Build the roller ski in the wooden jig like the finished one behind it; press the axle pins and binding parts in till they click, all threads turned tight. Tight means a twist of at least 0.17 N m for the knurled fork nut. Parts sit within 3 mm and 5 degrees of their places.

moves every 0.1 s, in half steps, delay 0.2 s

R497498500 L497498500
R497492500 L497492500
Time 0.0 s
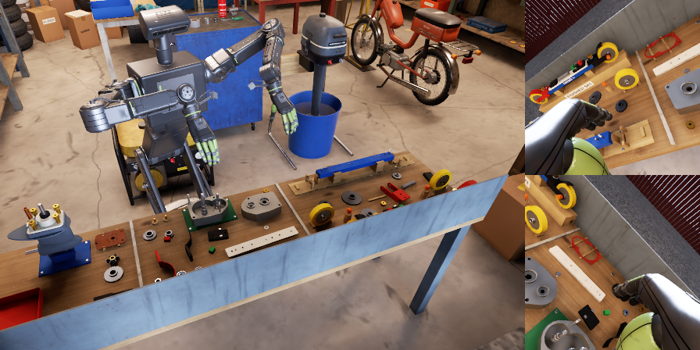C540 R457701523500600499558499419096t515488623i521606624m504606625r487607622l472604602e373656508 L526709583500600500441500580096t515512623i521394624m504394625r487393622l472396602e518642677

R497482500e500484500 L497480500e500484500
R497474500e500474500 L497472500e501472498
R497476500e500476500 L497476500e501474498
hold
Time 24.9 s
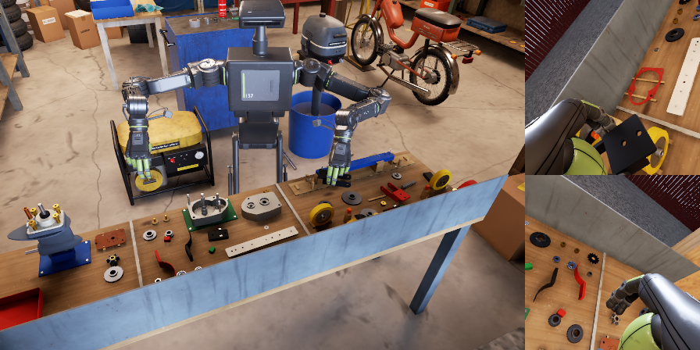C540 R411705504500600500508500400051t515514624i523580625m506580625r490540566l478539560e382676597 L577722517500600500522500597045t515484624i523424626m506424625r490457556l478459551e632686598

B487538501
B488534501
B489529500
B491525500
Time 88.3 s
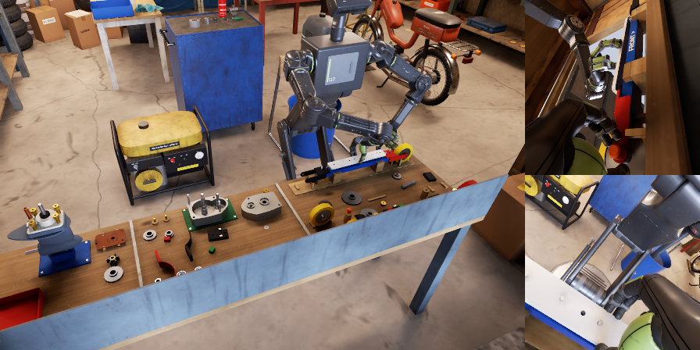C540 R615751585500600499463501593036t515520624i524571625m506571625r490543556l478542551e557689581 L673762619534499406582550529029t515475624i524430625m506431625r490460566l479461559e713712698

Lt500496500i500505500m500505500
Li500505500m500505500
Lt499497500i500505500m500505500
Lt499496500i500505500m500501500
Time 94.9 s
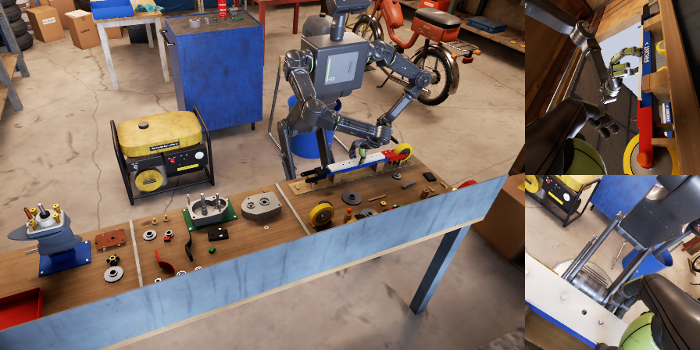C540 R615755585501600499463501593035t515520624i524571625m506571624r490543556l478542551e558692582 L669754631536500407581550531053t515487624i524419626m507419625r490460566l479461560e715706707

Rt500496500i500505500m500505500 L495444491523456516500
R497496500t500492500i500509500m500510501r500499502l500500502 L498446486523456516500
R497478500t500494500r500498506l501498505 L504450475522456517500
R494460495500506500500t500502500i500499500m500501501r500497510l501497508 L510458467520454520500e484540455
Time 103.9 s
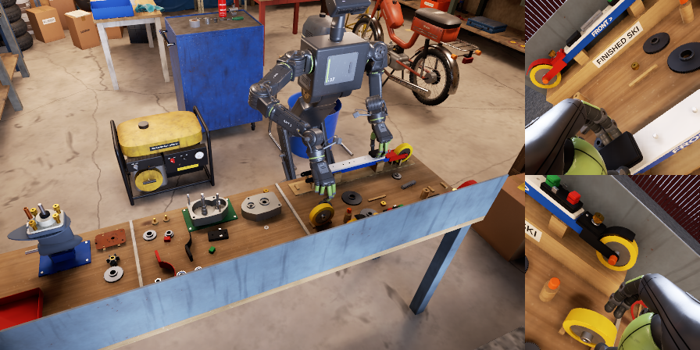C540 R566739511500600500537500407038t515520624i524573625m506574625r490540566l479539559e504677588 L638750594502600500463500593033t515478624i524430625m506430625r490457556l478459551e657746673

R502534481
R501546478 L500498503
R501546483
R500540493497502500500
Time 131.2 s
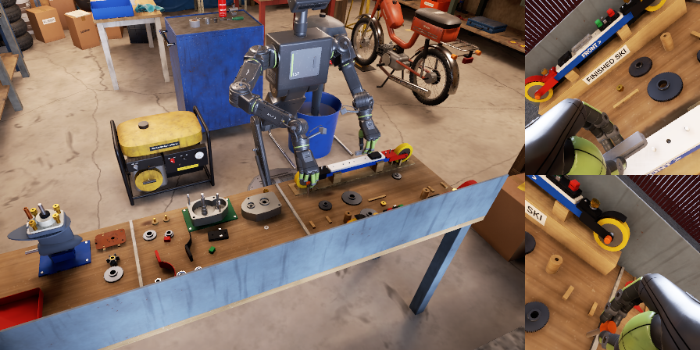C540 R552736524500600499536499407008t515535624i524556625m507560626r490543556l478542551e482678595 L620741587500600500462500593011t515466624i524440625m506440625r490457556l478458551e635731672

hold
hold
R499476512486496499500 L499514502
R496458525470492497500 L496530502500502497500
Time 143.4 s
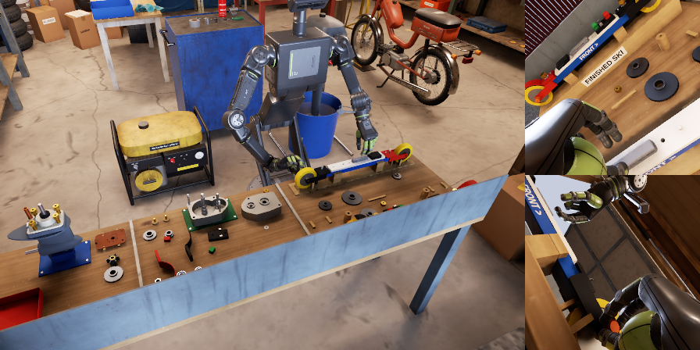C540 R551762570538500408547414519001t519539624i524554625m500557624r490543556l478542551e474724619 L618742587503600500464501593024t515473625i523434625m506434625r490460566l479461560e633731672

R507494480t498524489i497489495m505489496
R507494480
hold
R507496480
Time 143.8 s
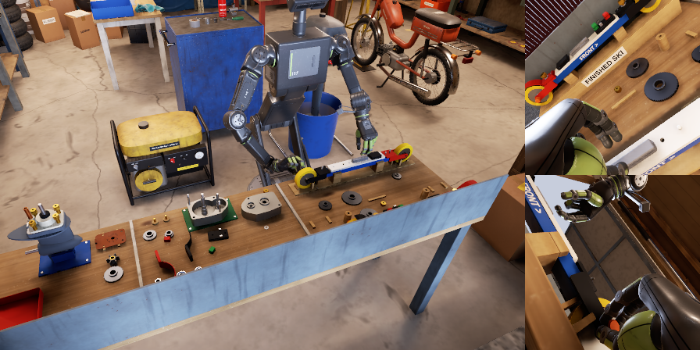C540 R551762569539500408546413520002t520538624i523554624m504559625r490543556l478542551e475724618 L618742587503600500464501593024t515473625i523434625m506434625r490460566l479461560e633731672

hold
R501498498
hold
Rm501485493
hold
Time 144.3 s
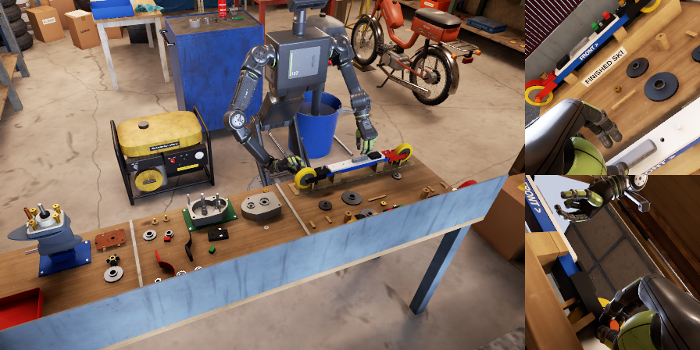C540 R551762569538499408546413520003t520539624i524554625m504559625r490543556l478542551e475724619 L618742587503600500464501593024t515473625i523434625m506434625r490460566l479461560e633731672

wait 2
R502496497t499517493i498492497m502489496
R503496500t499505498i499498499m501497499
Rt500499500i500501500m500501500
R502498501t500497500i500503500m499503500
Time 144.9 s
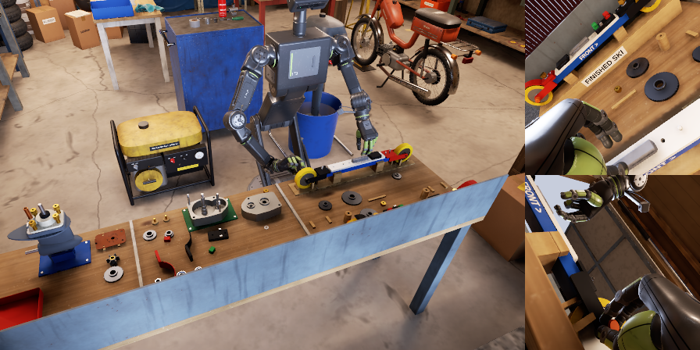C540 R551762569538499408546413520003t521538624i524554625m504559625r490543556l478542551e475724619 L618742587503600500464501593024t515473625i523434625m506434625r490460566l479461560e633731672

Rt499494500i500507500m499505500r500500501
R500498503t497487500i500515500m501512500r500499502l500500503
R495498516t496488500i500516500m501514500r500498506l500499504
R488498531t496492500i499515500m503506500r500496505l501498506
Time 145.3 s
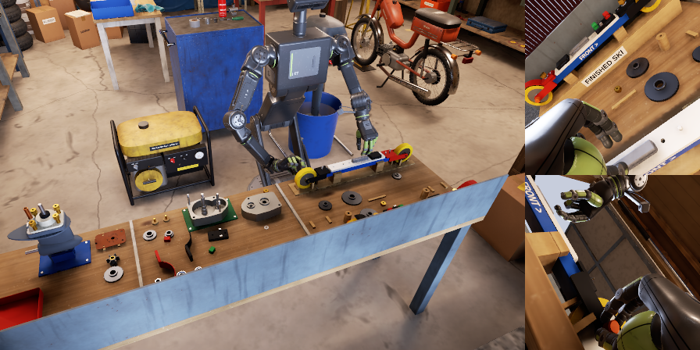C540 R551762569538500408546413520016t520532624i524560624m503565625r490543557l478542552e475724619 L618742587503600500464501593024t515473625i523434625m506434625r490460566l479461560e633731672

R488498536i500504500m503499500r500498506
R492494529i500498500r500501503l500500502
R501484518t499500501i500496501r500501503l500500502
R510472510i500497501r500500502
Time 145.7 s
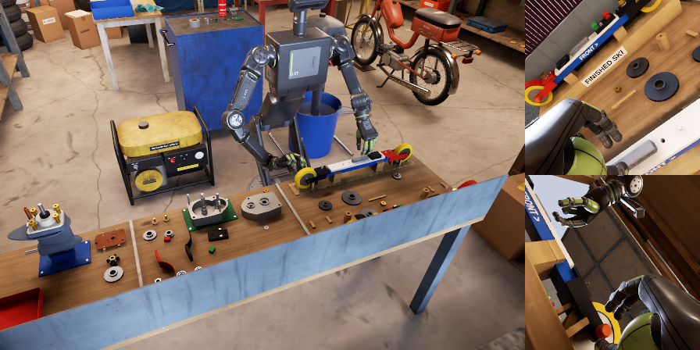C540 R549762575538500408546413519032t516524624i524572625m506570625r490540563l479540557e471724620 L618742587503600500464501593024t515473625i523434625m506434625r490460566l479461560e633732672

R515470507
R513474503r500499501
R510484497r500500501l500499501
R505494494
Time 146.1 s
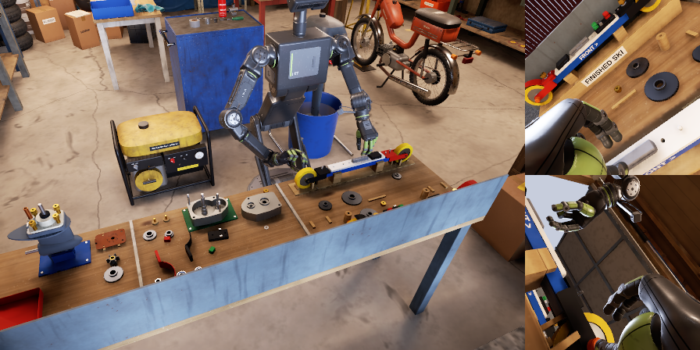C540 R552756577538500408546413519030t515524625i524569626m506570625r490540565l478540559e470722619 L618742587503600500464500593024t515473625i523434625m506434625r490460566l479461560e633732672

R502498497
Rl501500500
hold
hold
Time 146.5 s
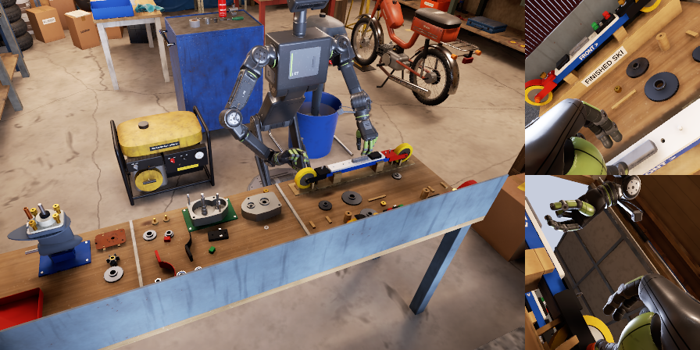C540 R552756576538500408546413519030t515524625i524569626m506570625r490540566l479539560e470722619 L618742587503600500464501593024t515473625i523434625m506434625r490460566l479461560e633732672

hold
R502498501
R502498497
R505498491
R506498489
R505496486
R506496482
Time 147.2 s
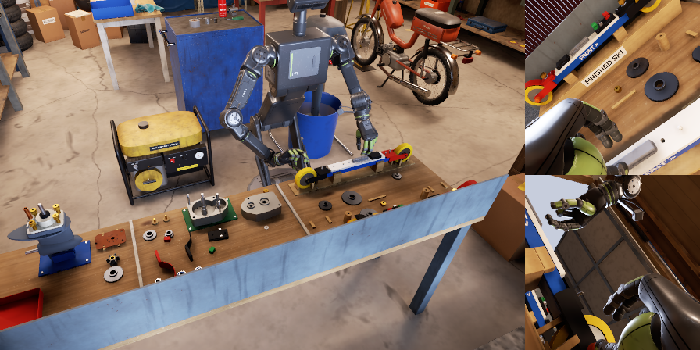C540 R553756575538500408546413519030t515524625i524569626m506570625r490540566l479539560e471722619 L618742587503600500464501593024t515473625i523434625m506434625r490460566l479461560e633732672

R509494479t499500500
R510494477
R511494473t500499500
R509494472
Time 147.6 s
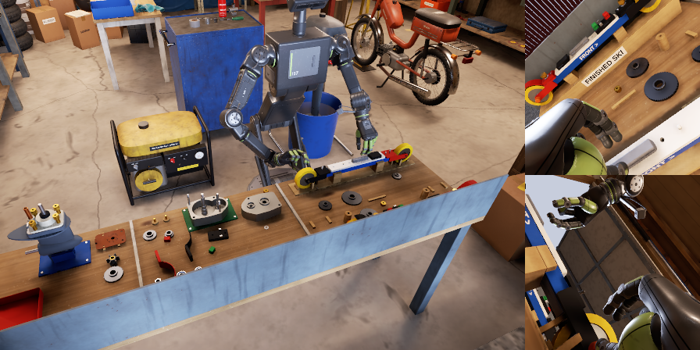C540 R553756574538501408547414518029t515525624i524569626m506570625r490540566l479539560e471722619 L618742587503600500464501593024t515473625i523434625m506434625r490460566l479461560e633731672

R510492470t501498501
hold
Rt501497501
hold
Rt501497502
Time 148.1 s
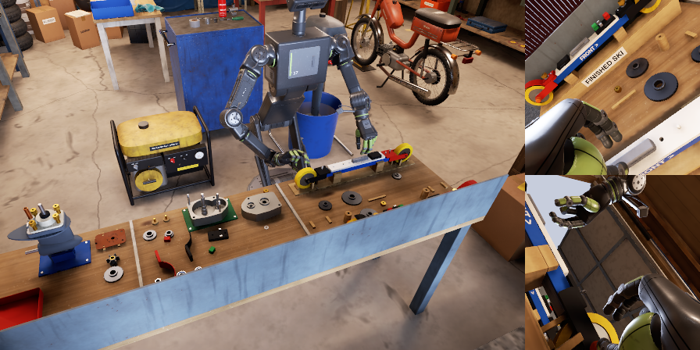C540 R553757574538502408547414518029t514525623i524569626m506570625r490540566l479539560e471722619 L618742588503600500464501593024t515473625i523434625m506434625r490460566l479461560e633731672

R511492473t502497502
R505494484497500498500t502496502
R502496494498500499500t502496502
R500498503
R495502509
R484518501496496499500t502496501
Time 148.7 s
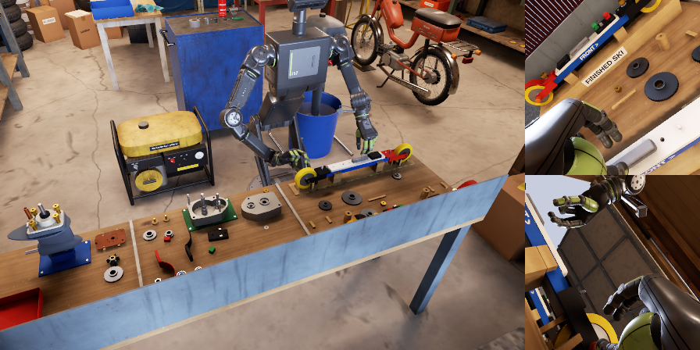C540 R553756574538503407547413517029t514525624i524569626m506570625r490540566l479539560e470722619 L618742587503600500464501593024t515473625i523434625m506434625r490460566l479461560e633731672

R477530490t501500500
R487522485497496498500t499502499
R499506484
R507498488
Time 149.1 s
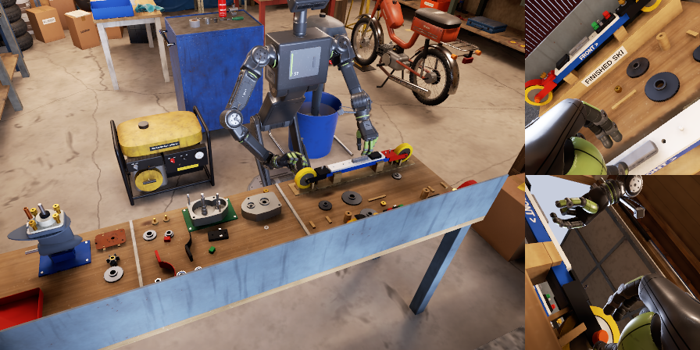C540 R550761573540501408546414519032t516522625i524569626m506570625r490540566l479539560e472724620 L619742587503600500464501593024t515473625i523434625m506434625r490460566l479461560e633732672

R506498492
hold
hold
Rt500505500i500494500m500495500
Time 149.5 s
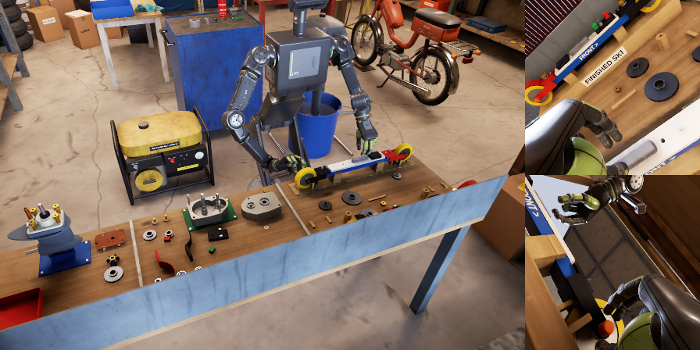C540 R550762570540500409546413520030t515524625i524569626m506570625r490540566l479539560e473724619 L618742587503600500464501593024t515473625i523434625m506434625r490460566l479461560e633732672

hold
Rt500505500i500494500m500495500
Rt500505500i500494500m500495500
Rt500505500i500494500m500495500
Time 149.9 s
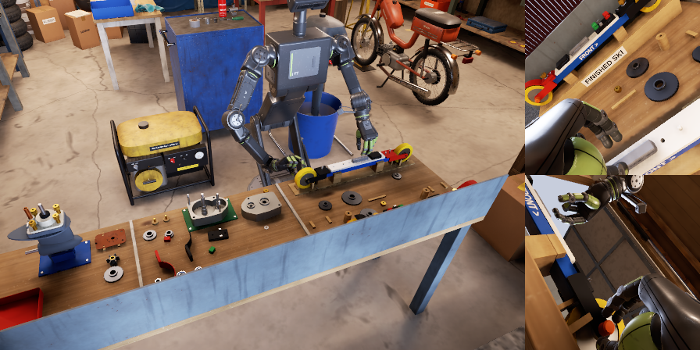C540 R550761570540500408546413520021t515528625i524564626m506565625r490540566l479539560e473724619 L618742587503600500464501593024t515473625i523434625m506434625r490460566l479461560e633732672

Ri500494500m500495500
Rt500505500m500495500
Rt500503499i499497499m500499499
Rt501511497i499494498m500496498r500500498l500500498
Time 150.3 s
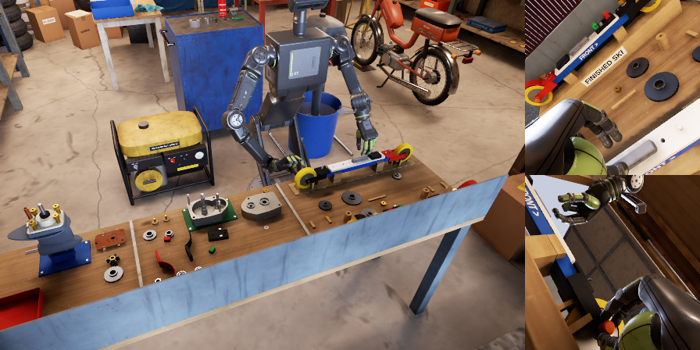C540 R550761570540500409545413520012t515532625i524559626m506560626r490540566l479539560e473724619 L618742587503600500464501593024t515473625i523434625m506434625r490460566l479461560e633732672

R500498500t502518493i498491496m499493496r500500497
Rt502520493i498489496m499491496l501500497
R499496504t502520493i498488496m499490496r500500497
Rr500500497l501501497
R498498506
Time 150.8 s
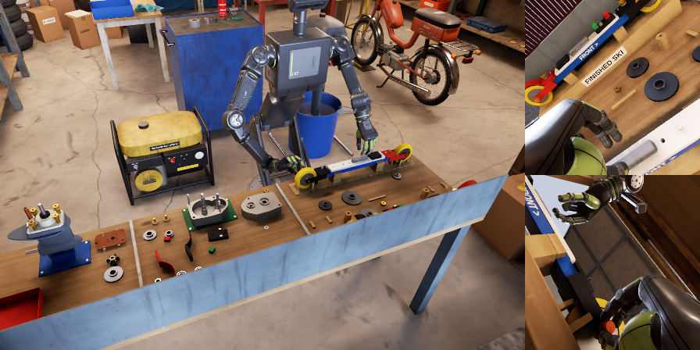C540 R550761570540500409546413520009t515534624i524558626m506559625r490540563l479539557e473724619 L618742587503600500464500593024t515473625i523434625m506434625r490460566l479461560e633732672

R498498506i497490496r500500497l500500498
Rr500500497l500500498
hold
hold
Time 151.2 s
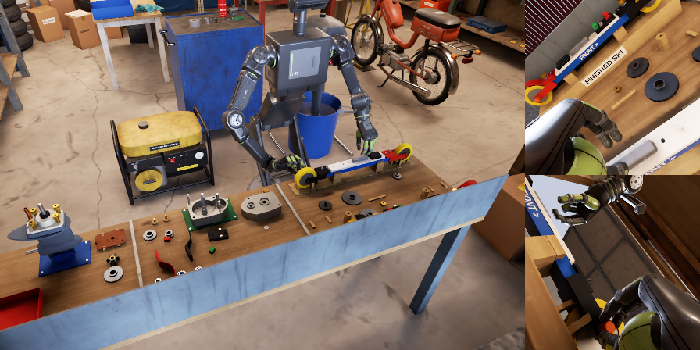C540 R550761571540500409545413520009t515534624i524557626m506559625r490540560l479540554e472724620 L618742587503600500464501593024t515473625i523434625m506434625r490460566l479461560e633732672

Rt501510497i499495498m500495498 L500464503e521478483
Rt501500500i501500500m500499500r500500501l500500501 L500428503e528460466
Rt500498500i500502500m500502500 L502404501e517452455
R499496504t500496500i500504500m500504500 L499400502e517444452
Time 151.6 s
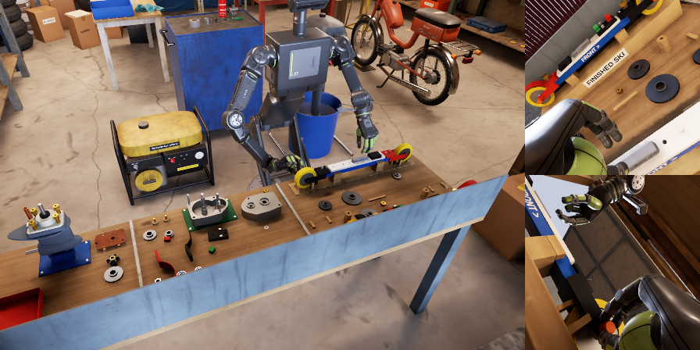C540 R550761571540500409546413520010t515534624i524558626m506560625r490540559l479540553e472724620 L619735587503600500464501593024t515473625i523434625m506434625r490460566l479461560e637727668

R494498518t500491500i500511500m500510500r500500502l500500502 L499408502e523440457
R488496536t500499500i499504500m500502500 L500428503e516452467
R478486554t500489500i499512500m500511500r500501503 L500458503
R473474568t500484500i499517500m500516500r500501503l500500502 L500484503
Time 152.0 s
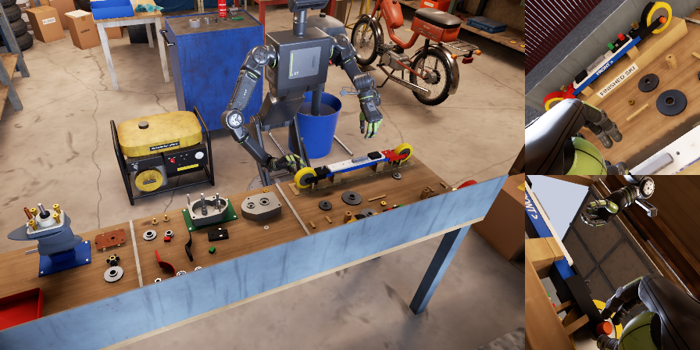C540 R549761574540500408546413520024t515527625i524566626m506567625r491540561l478540555e470724621 L618716587503600500464501593024t515473625i523434626m506434625r490460566l479461560e640716660

R469462577r499501503
R468454584r499500502l500500502e450474512
R469450582m501503500r500500502l500500502e454472510
R471452576
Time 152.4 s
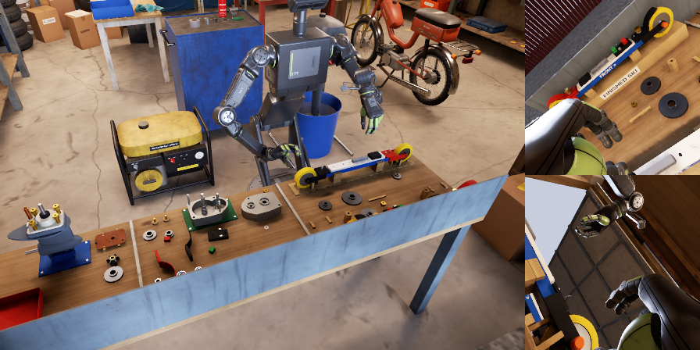C540 R542754590540500408546413520055t515512625i524582626m506582626r490541564l478540557e460719624 L618714587503600500464501593024t515473625i523434626m506434625r490460566l479461560e640715659

R476460564
R481468548r500499501l501500501
R489482527
R497494510
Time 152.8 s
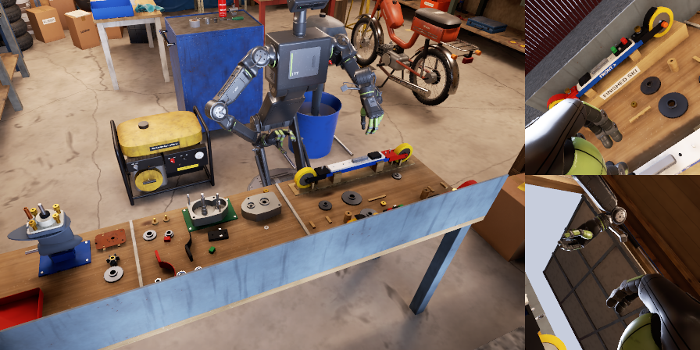C540 R536746604540500408546413520057t515511625i524583626m507583626r490541565l478540559e452715627 L618714587503600500464501593024t515473625i523434626m506434625r490460566l479461560e640715659

Rl500499501
hold
hold
B500498500
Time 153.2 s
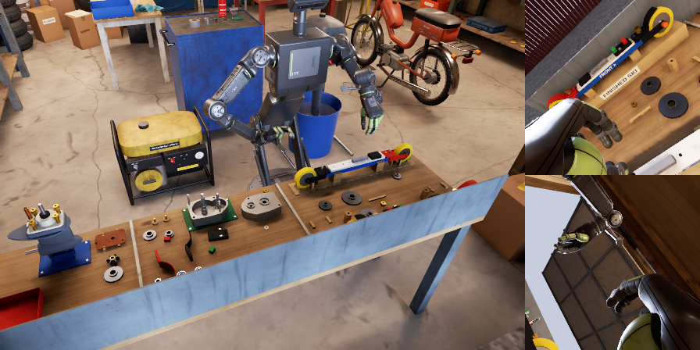C540 R536745605540500408545413520057t515511625i524583626m507583626r490540566l479539560e451715627 L618714587503600500464501593024t515473625i523434626m506434625r490460566l479461560e640715659

B501494500
B501488500
B502484500
B503479499
B504475499
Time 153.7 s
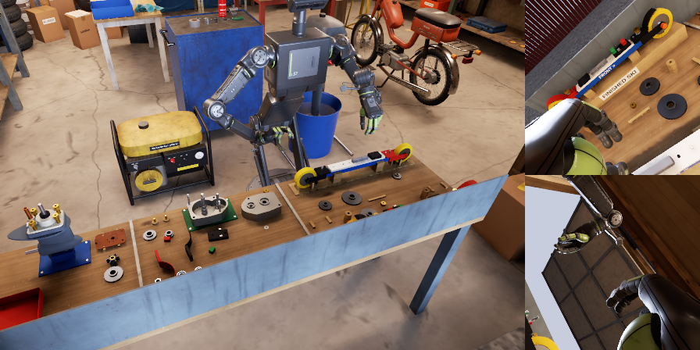C540 R533745604540500408546413520057t515511625i524583626m507583626r490540566l479539560e448715625 L616715585502600500464501593024t515473625i523434626m506434625r490460566l479461560e636715657

B504471500
R499498502 B504467500
B505463500
B506459500
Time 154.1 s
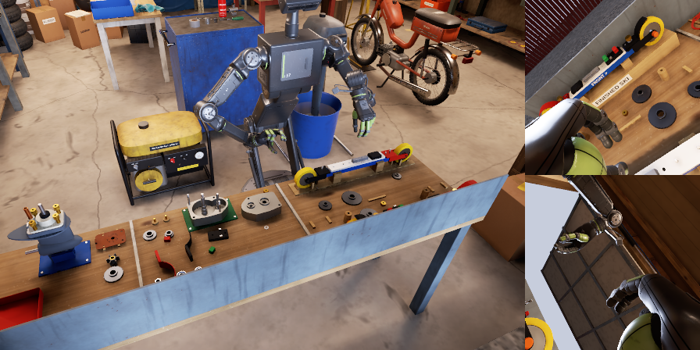C540 R523745598540500408546413520057t515511625i524583626m507583626r490540566l479539560e437715619 L606715579502600500464500593024t515473625i523434626m506434625r490460566l479461560e626715650

B506455500
B506452499
B507449499
B507446500
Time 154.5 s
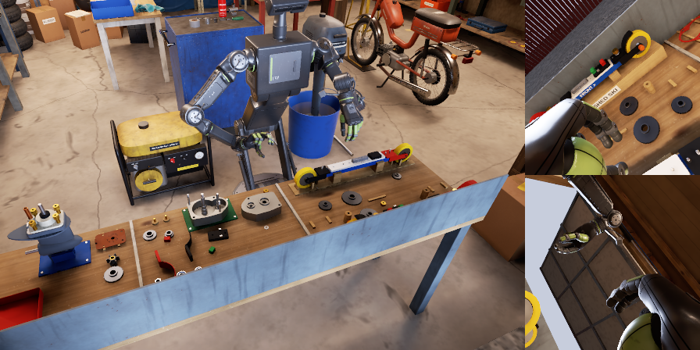C540 R507745589540500408546413520057t515511625i524583626m507583626r490540566l479539560e420715610 L589715570502600500464501593024t515473625i523434626m506434625r490460566l479461560e609715641

B507443500
B508441499
B509439499
B509437500
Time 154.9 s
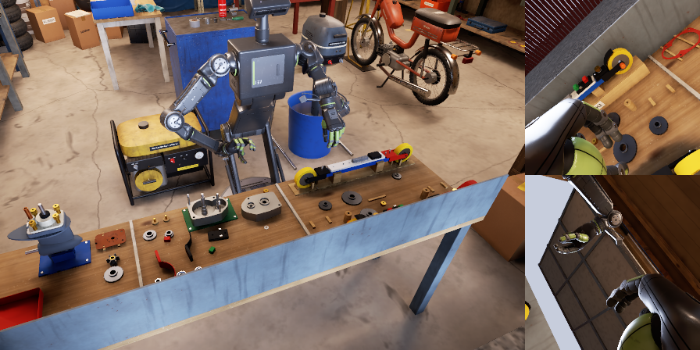C540 R486745577540500408546413520057t515511625i524583626m507583626r490540566l479539560e398715598 L568714559502600500464501593024t515473625i523434626m506434625r490460566l479461560e587715629

B509435500
B509434499
B509433499
B509433499
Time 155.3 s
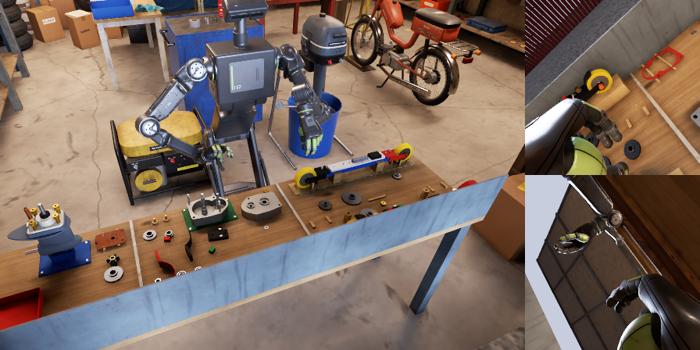C540 R461745563540500408546413520057t515511625i524583626m507583626r490540566l479539560e373715584 L544715544503600500464501593024t515473625i523434626m506434625r490460566l479461560e562715614

B509433500
B509433500
B509433500
B509433499
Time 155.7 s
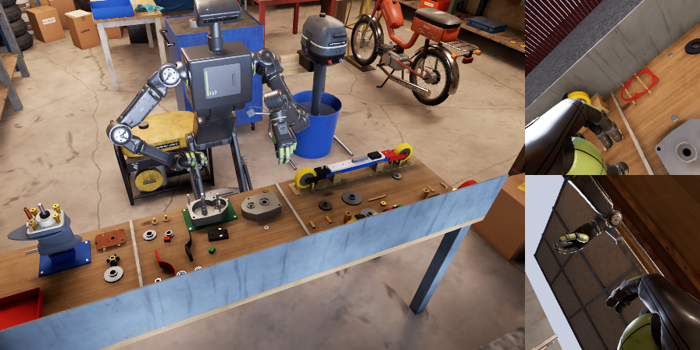C540 R435745549540500408546413520057t515511625i524583626m507583626r490540566l479539560e348715570 L517714530503600500464501593024t515473625i523434626m506434625r490460566l479461560e537715600

B508434499
B508436499
B508438500
B509440500
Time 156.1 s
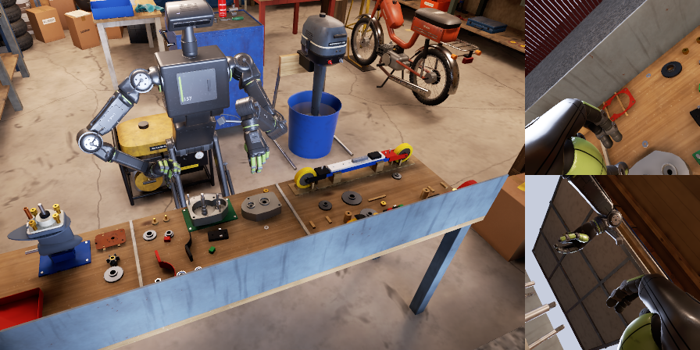C540 R409745534540500408546413520057t515511625i524583626m507583626r490540566l479539560e322715556 L492715516503600501464500593024t515473625i523434626m506434625r490460566l479461560e511715586

B508442500
B508444499
B507447499
B507451499
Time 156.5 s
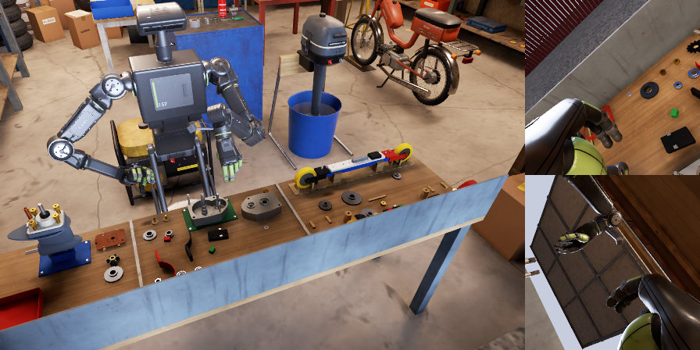C540 R387745522540500408546413520057t515511625i524583626m507583626r490540566l479539560e300715543 L469715503503600500465500593024t515473625i523434626m506434625r490460566l479461560e489715573

B506454500
B505458500
B505461500
B505465500
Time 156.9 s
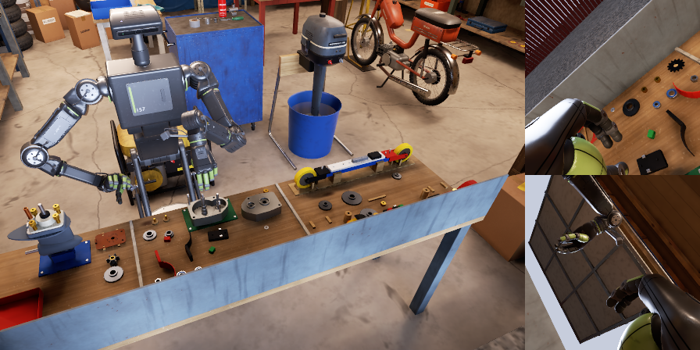C540 R367745511539500408546413520057t515511625i524583626m507583626r490540566l479539560e282715534 L450714492503600500465501594024t515473625i523434626m506434625r490460566l479461560e471715563

B504469500
B504473500
B503477499
B502482500
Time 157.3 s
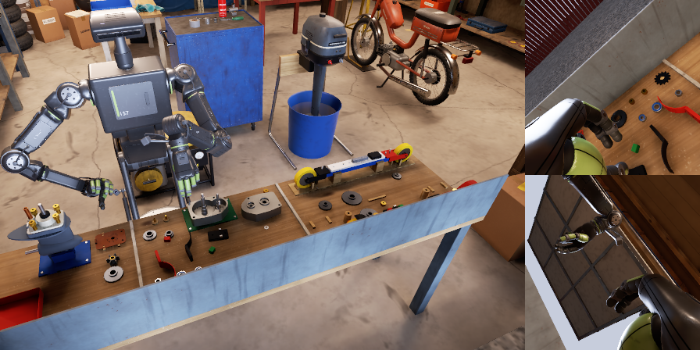C540 R354745504539500408546413520057t515511625i524583626m507583626r490540566l479539560e269715527 L437715485503600501465500594024t515473625i523434626m506434625r490460566l479461560e459715556

B502487500
B502491500
hold
hold
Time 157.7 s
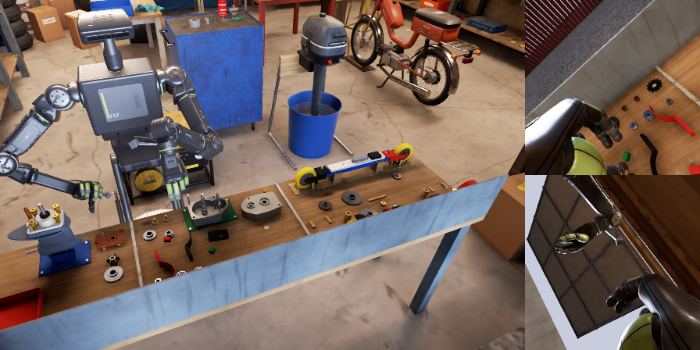C540 R348745501539500408546413520057t515511625i524583626m507583626r490540566l479539560e264715524 L430714482503600500465501594024t515473625i523434626m506434625r490460566l479461560e453715553

hold
hold
hold
hold
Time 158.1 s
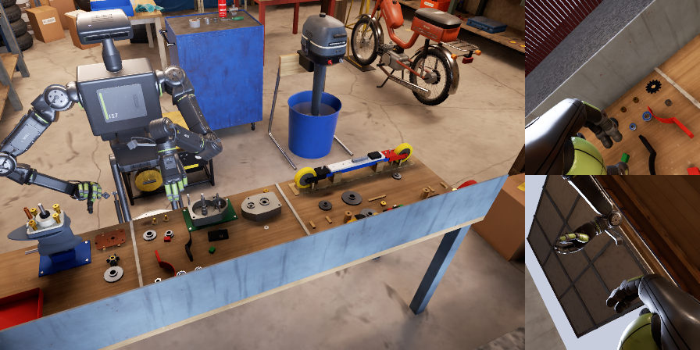C540 R348745501539500408546413520057t515511625i524583626m507583626r490540566l479539560e264715524 L430714482502600500465501594024t515473625i523434626m506434625r490460566l479461560e453715553

hold
hold
hold
L502514501498474496500e497500498
